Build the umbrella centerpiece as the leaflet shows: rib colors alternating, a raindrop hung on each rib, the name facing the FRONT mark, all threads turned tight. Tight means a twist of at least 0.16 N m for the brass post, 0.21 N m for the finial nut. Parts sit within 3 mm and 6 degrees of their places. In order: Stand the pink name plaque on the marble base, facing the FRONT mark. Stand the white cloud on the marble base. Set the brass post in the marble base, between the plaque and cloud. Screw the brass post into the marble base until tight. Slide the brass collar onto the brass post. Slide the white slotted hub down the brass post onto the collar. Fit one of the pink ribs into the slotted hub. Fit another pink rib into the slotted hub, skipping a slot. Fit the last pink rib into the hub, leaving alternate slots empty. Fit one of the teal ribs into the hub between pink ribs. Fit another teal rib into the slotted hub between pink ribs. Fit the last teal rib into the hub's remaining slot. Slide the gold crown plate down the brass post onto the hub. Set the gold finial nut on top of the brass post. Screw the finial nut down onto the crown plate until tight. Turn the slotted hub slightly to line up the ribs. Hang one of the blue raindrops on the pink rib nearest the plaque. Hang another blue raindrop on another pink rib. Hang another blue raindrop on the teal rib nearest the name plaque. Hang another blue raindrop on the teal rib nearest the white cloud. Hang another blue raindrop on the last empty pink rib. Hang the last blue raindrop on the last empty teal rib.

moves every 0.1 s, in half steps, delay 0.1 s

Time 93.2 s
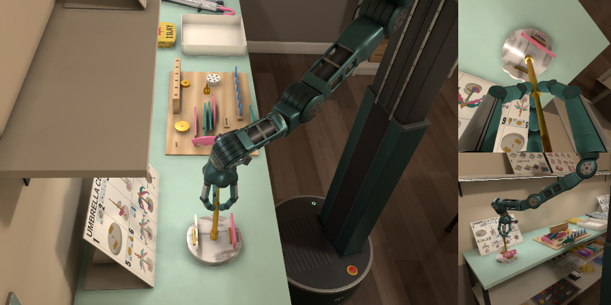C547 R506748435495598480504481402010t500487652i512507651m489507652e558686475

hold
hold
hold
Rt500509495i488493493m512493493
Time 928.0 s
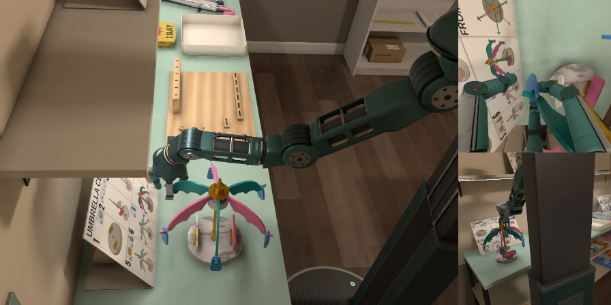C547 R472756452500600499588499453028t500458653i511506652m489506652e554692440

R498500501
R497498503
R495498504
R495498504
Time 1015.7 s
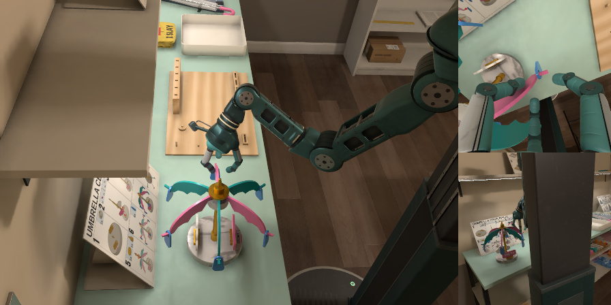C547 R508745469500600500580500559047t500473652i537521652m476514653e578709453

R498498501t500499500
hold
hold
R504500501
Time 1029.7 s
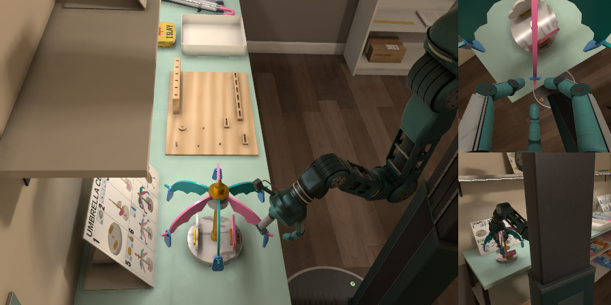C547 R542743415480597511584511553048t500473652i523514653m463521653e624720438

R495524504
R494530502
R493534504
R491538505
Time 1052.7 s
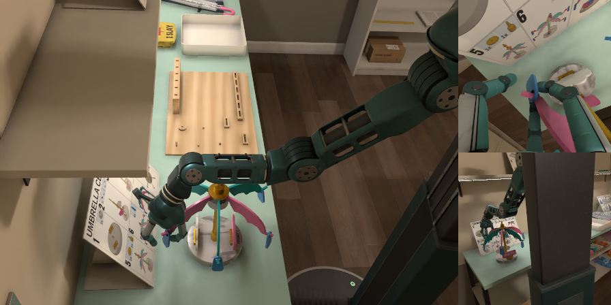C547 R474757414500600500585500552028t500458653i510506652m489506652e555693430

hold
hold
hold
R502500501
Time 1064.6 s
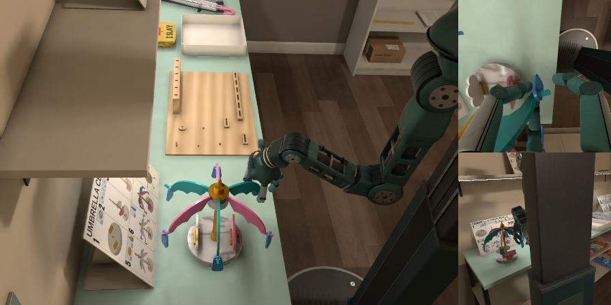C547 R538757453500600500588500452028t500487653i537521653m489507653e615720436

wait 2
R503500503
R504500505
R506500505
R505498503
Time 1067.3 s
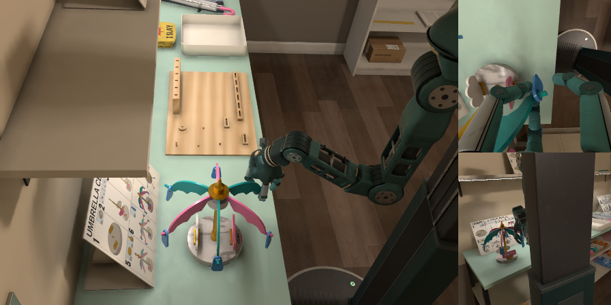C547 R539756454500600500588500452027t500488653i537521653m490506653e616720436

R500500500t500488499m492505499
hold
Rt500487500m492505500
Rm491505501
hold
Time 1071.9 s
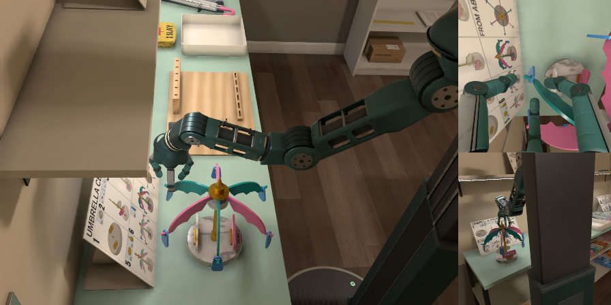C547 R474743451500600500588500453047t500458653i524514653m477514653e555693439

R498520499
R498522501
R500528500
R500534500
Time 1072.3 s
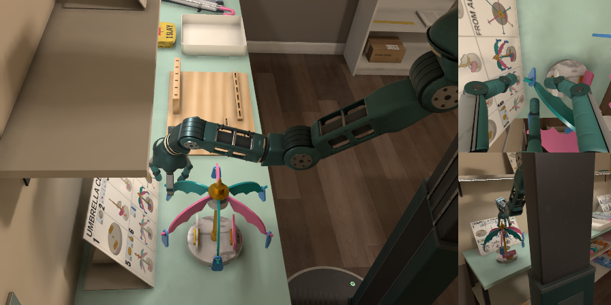C547 R473747451500600500588500453047t500458653i524514653m477514653e555693439

R502538499
R500538500
R500532500
R500522500
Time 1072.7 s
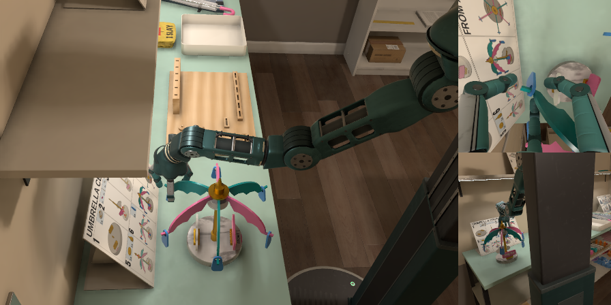C547 R473755451500600500588500453047t500458653i524514653m477514653e555693439

R500510500
hold
hold
Ri491495500m509495500
Ri492495501m508495501
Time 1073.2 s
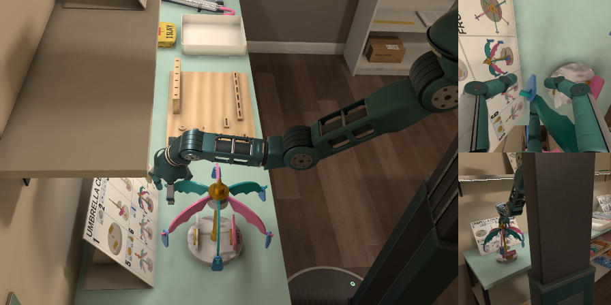C547 R473757451500600500588500453047t500458653i523514653m477513653e555693439

Ri491495501m508495501
Ri492495499m508495499
hold
hold
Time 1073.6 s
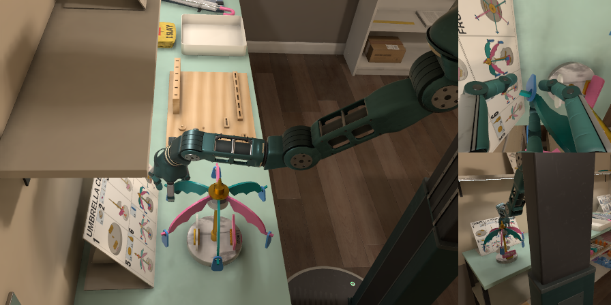C547 R473757451500600500588500453032t500458653i513508653m487508653e555693439

hold
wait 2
R498500501
R495500504
hold
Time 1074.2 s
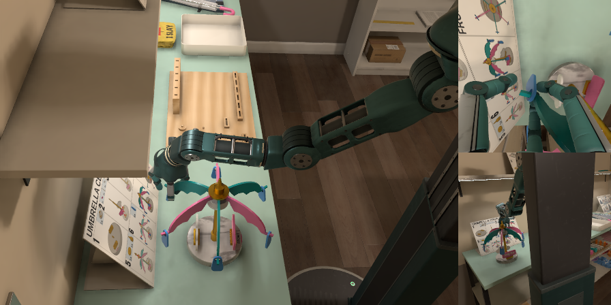C547 R473757451500600500588500453027t500458653i511506652m489506652e554693439

R495498504
hold
hold
R500500500
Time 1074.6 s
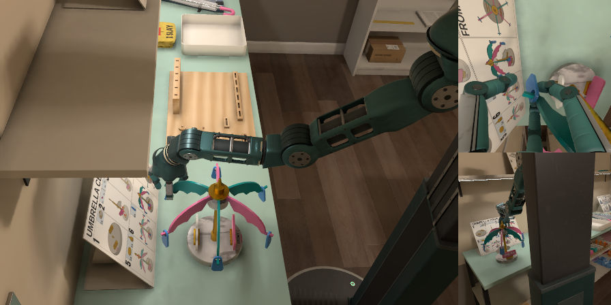C547 R472756452500600500588500453027t500458653i511506652m489506652e553691440

hold
hold
R496498501
R495498504
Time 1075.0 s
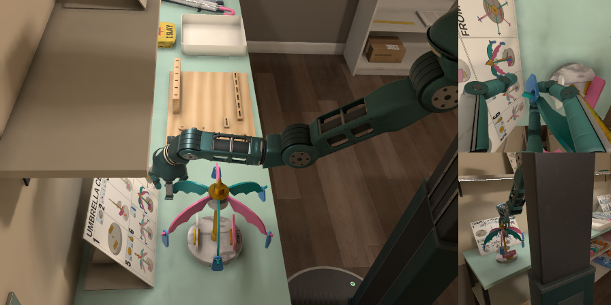C547 R472756452500600500588500453027t500458653i511506652m489506652e553691440

R495498504
hold
hold
hold
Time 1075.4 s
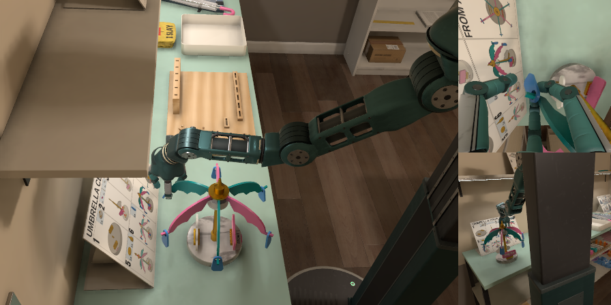C547 R471756452500600500588500453027t500458653i511506652m489506652e552690440

R502500499
hold
R503500497
R503500497
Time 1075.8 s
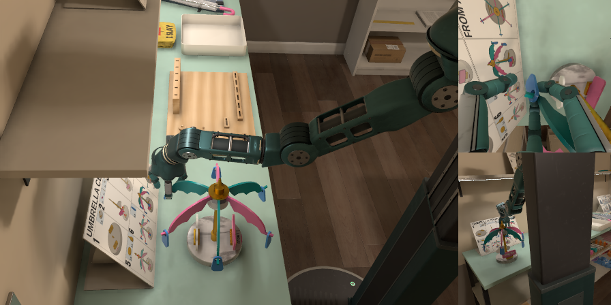C547 R472756452500600500588500453027t500458653i511506652m489506652e553691440

R503502497
R504500499
R504500499
R504500499
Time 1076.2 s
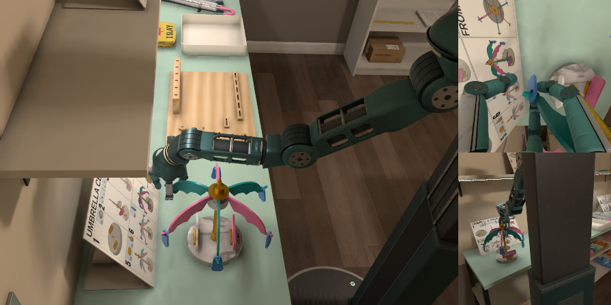C547 R472756452500600500588500453027t500458653i511506652m489506652e553691439

hold
R502500499
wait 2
Ri508505500m492505500
Ri508505499m492505499
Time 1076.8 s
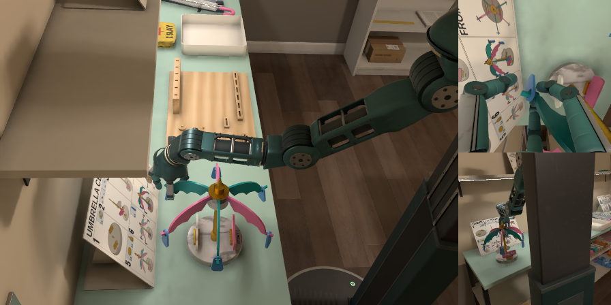C547 R473756452500600500588500453028t500458653i511506652m489506652e554692439

Ri508505500m491505500
Ri508505501m492505501
Ri506504501
hold
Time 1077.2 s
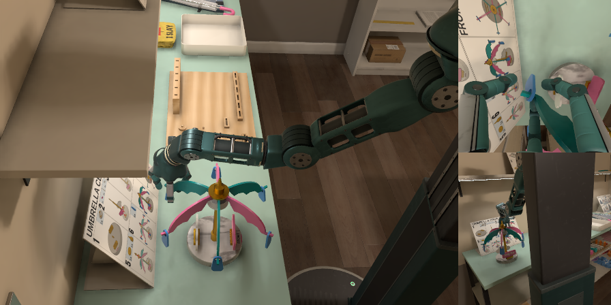C547 R473756452500600500588500453043t500458653i520512652m479512652e554692439

Rm498501500
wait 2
R500486500
R500468500
R500444500
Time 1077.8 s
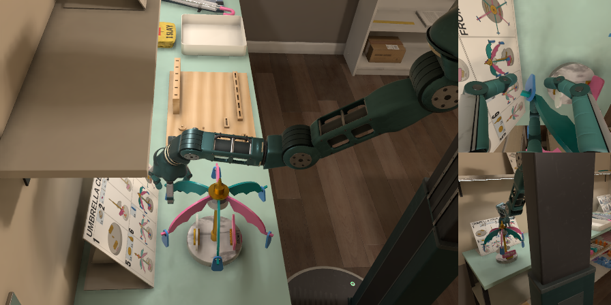C547 R473756452500600500588500453047t500458653i524514653m477514653e554692439

R501428498501500502500
R503410495495506518500
R507402494489512534500
R511392488477522549500
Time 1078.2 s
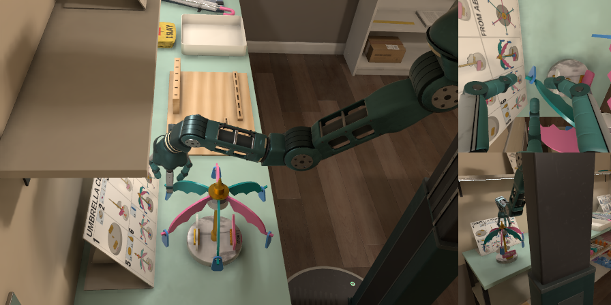C547 R473741451495600499588504452047t500458653i524514653m477514653e556695439

R515382481461532558500
R519378473445538560500
R520378469435538555500
R517382466427536549500
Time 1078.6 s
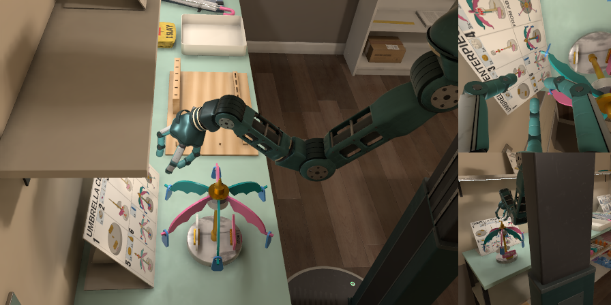C547 R475718447456588481571520432047t500458653i524514653m477514653e569705440

R516386464421532544500
R516392464417528537500
R518398463415524530500
R520408461411522524500
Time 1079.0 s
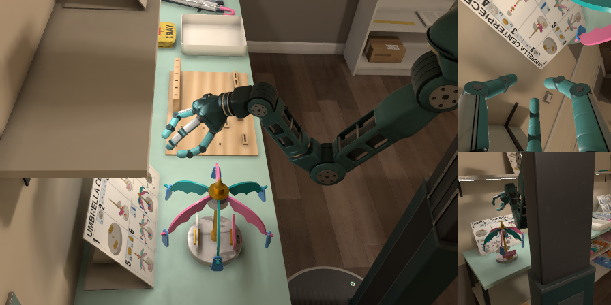C547 R478693439426551457548497413047t500458653i524514653m476514653e576709442

R520418461410520519500
R519430459407516511500
R521440458406512507500
R521452458406510501500
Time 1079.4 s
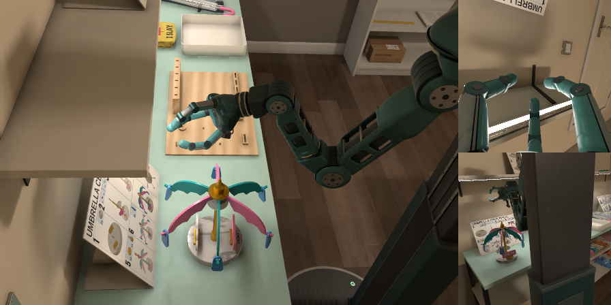C547 R481675431414509449540449423047t500458653i524514653m476514653e580711441

R523464460406510493500
R523476460406508486500
R523490460409508481500
R523502460411508474500
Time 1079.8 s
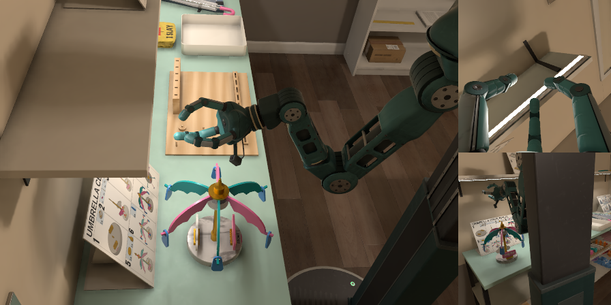C547 R486666423410481460532411469047t500458653i524514653m476514653e584713438

R526514461411508468500
R526530461416508462500
R528544462418510456500
R528558462423512450500
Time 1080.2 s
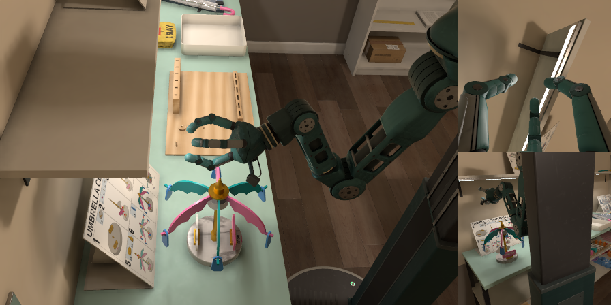C547 R491669415404482478512404527047t500458653i524514653m476514653e588715434

R527568465427514443500
R526582467431518437500
R526590467438520433500
R526602467445522427500
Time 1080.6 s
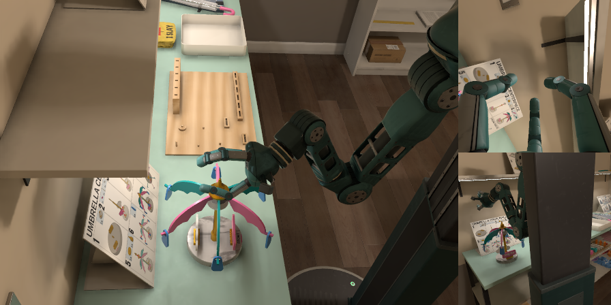C547 R497683408401513491485432572047t500458653i524514653m476514653e591716432

R526606467450524423500
R524612468459526418500
R524616470467526416500
R521614473474528414500
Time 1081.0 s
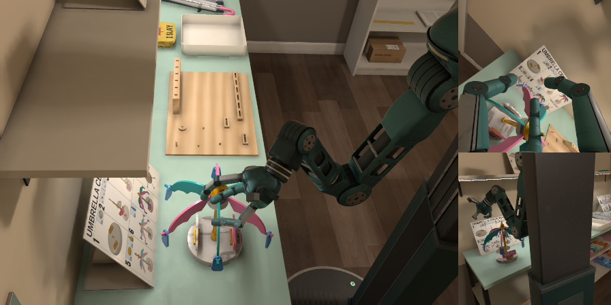C547 R503706401420559494474474593047t500458653i524514653m476514653e589715430

R518614478483530413500
R511606486491528415500
R502596493499526419500
R498572499502520437500
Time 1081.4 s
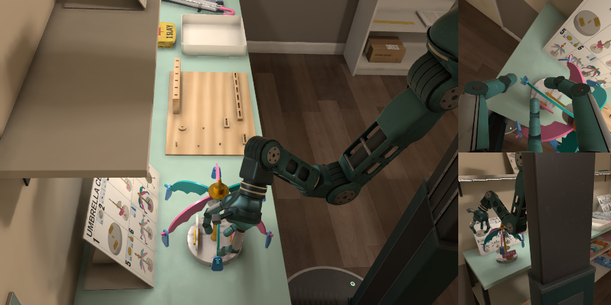C547 R508731396467594496486499599047t500458653i524514653m476514653e579711428

R496548501504512459500
R499526502502506479500
hold
R502500501500500500500
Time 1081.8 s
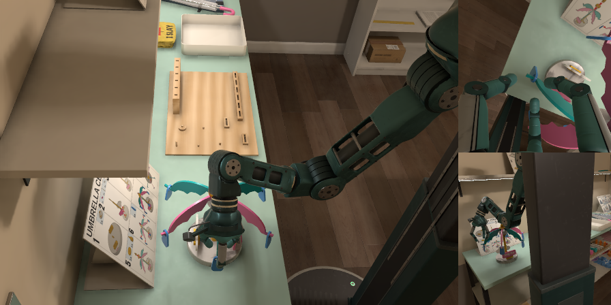C547 R508742396500600500497500600047t500458653i524514653m476514653e569705426

hold
hold
R499506502
R497512503
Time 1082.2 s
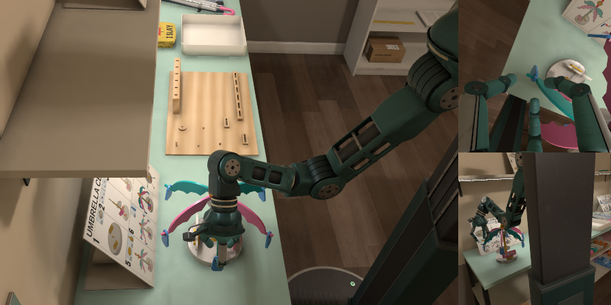C547 R508742396500600500497500600047t500458653i524514653m476514653e569705426

R495514506500502500500
R495514506
R497514503
R498516501
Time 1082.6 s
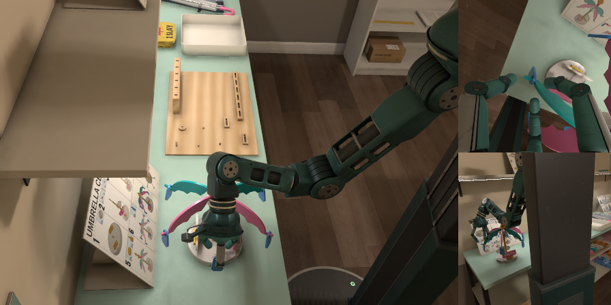C547 R507744397500600500498500600047t500458653i524514653m476514653e569705427

R500522500
R500532500
R500538500
R500540500
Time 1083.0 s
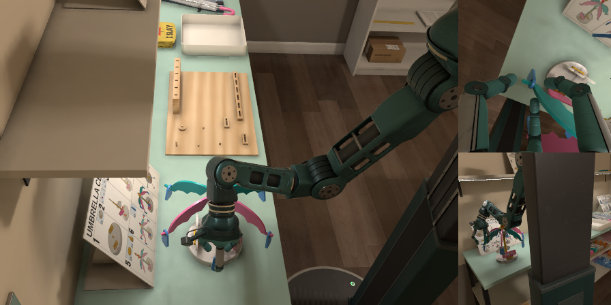C547 R507749397500600500498500600047t500458653i524514653m476514653e570705427

R500532500
R500524500
R500514500
hold
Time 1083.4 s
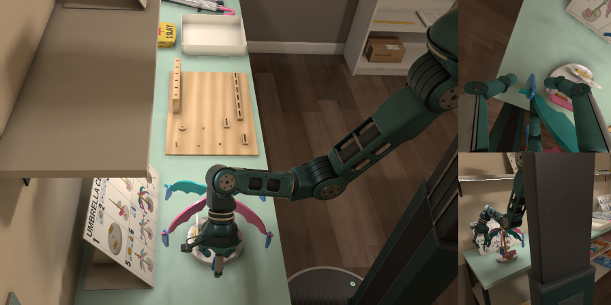C547 R507756397500600500498500600047t500458653i524514653m476514653e571706427

hold
Ri497498500m503498500
Ri492495501m508495501
hold
Ri491495500m509495500
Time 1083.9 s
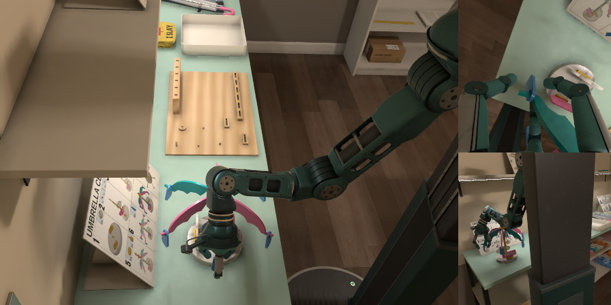C547 R507757397500600500498500600044t500458653i521512653m479512653e571706427

Ri492495499m508496499
hold
hold
hold
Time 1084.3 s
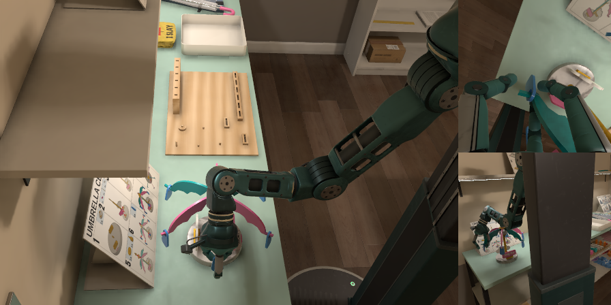C547 R507757397500600500498500600029t500458653i512507653m488507653e571706427

hold
R501500498
R501500496
R501500496
R499500496
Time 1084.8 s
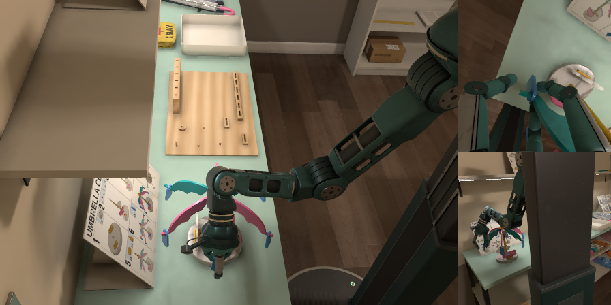C547 R507757397500600500498500600027t500458653i510506653m489506653e571706427

hold
hold
hold
R501498498
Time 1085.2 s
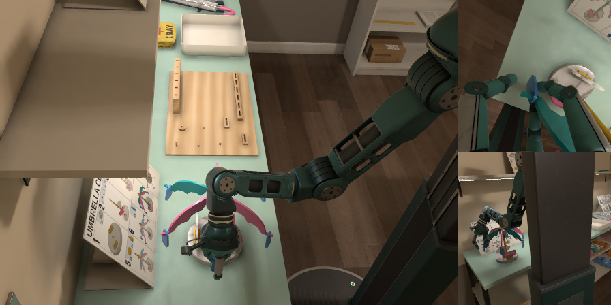C547 R507757396500600500498500600027t500458653i510506653m489506653e571706427

R500496494
R502498491
R500498492
hold
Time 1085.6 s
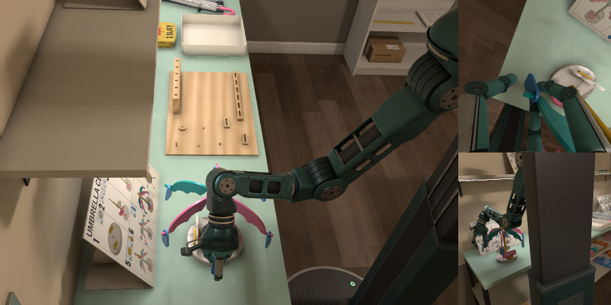C547 R507756395500600500498500600027t500458653i510506653m489506653e571706426

hold
hold
hold
R501500502
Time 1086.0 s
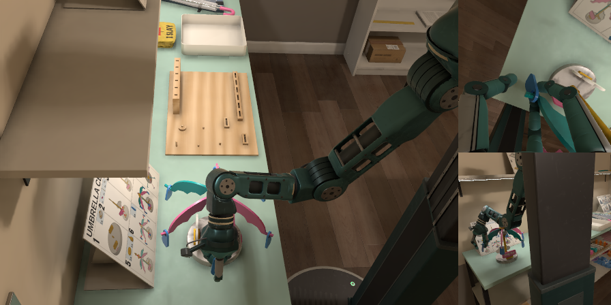C547 R507756395500600500498500600027t500458653i510506653m489506653e571706426

hold
R501500504
hold
R499500504
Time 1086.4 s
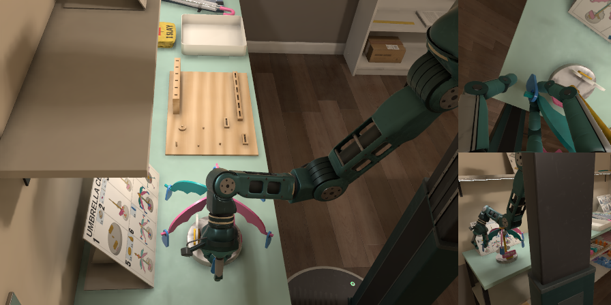C547 R507756395500600500498500600027t500458653i510506653m489506653e571706426

R499500504
R499500504
R501500504
R501500504
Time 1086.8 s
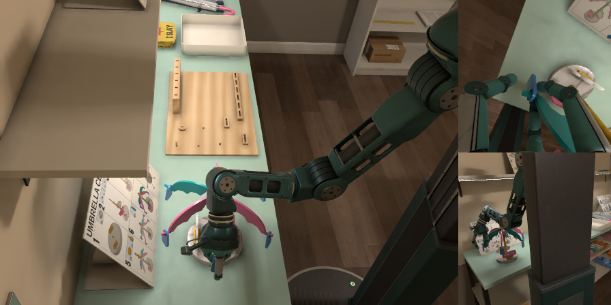C547 R507756396500600500498500600027t500458653i510506653m489506653e571706426

hold
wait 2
Ri508505499m492505499
hold
Rm492505499
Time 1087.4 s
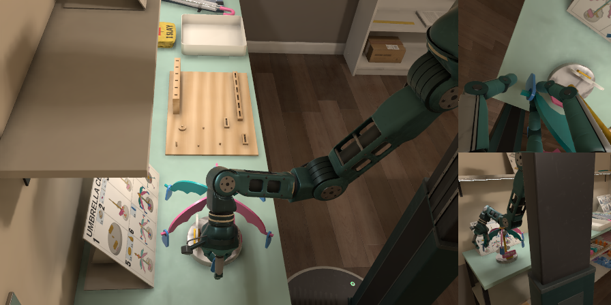C547 R507756397500600500498500600028t500458653i511506653m489507652e571706427

Ri509505501m491505501
hold
hold
hold
